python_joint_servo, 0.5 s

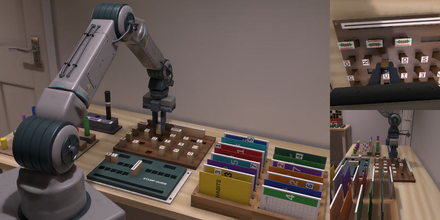R joints -26 53 -3 81 4 47 -4, 615 246 875, 0 0 -100, 42 -91 0, 17. Torso joints 560. Base. Camera -271 -719 1532, 63 66 -41, 73 -69 1
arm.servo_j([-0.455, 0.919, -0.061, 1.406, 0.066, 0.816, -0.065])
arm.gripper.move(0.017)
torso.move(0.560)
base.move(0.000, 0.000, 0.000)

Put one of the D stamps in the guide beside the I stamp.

arm.servo_j([-0.374, 0.670, 0.125, 1.879, -0.130, 0.603, -0.697])
arm.gripper.move(0.010)
